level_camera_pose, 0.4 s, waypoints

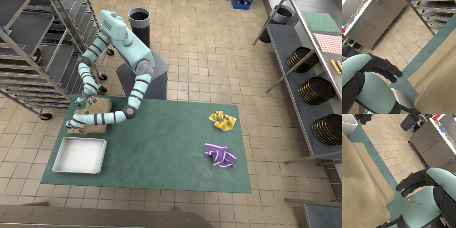R -566 1026 543, -7 100 -2, -96 -7 -28, 61, tips 13 2 105, 18 76 105, 3 75 105. L -586 1023 368, -7 100 1, 99 7 -9, 60, tips 12 -3 105, 18 -76 106, 3 -76 105. Base. Camera 1147, 6 90 43, 100 -7 0
R359757386493600498404493472061t500500500i500500500m500500500 L354756342493600501599507491060t500500500i500500500m500500500 B500500500

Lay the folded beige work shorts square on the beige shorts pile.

R348747397499600500427499432061 L367744347499600500600501496060
